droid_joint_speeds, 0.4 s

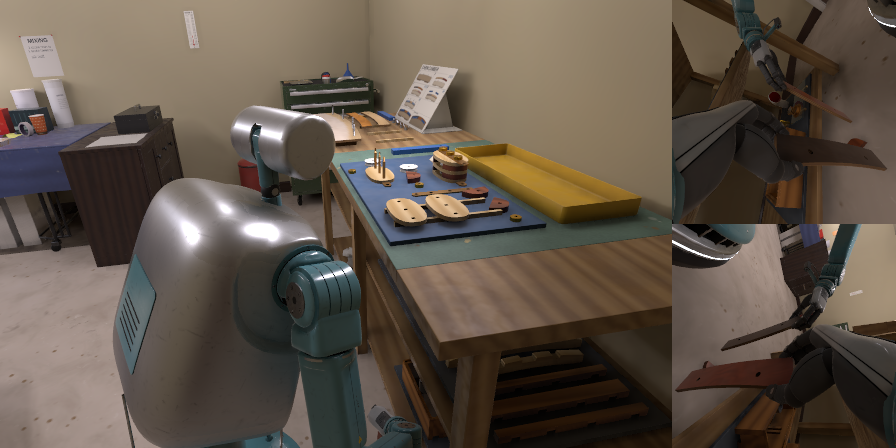R joints 16 19 -25 77 88 -38 -135, 433 -111 298, 48 22 -85, -9 98 20, 39, tips 14 21 124, 20 79 125, 4 70 125. L joints 11 17 -22 81 84 -30 -122, 431 112 298, 44 -14 -89, -18 95 -24, 38, tips 15 -19 124, 20 -78 125, 4 -65 123. Torso joints 14. Base. Camera -85 -699 1266, 50 76 -41, 82 -56 -5

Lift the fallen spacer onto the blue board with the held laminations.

[0.27, -0.17, -0.01, -0.40, 0.10, -0.11, -0.42, 0.75, 0.000, 0.000, 0.000, 0.000, 0.000, 0.000, 0.000, 0.000, 0.000, 0.15, -0.20, 0.02, -0.26, 0.00, 0.15, 0.00, 0.77, 0.000, 0.000, 0.000, 0.000, 0.000, 0.000, 0.000, 0.000, 0.000, 0.000, 0.000, 0.000, 0.000]
